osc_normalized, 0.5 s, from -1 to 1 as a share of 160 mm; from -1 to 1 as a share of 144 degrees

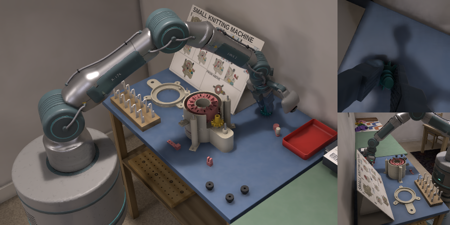R 758 -186 33, 34 3 -94, 8 -100 0, 16. Base. Camera -309 -1098 1160, 43 64 -63, 79 -61 -8

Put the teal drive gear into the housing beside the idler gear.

[-0.486, -0.045, 0.368, -0.001, -0.001, 0.190, 0.99, 0.000, 0.000, 0.000]
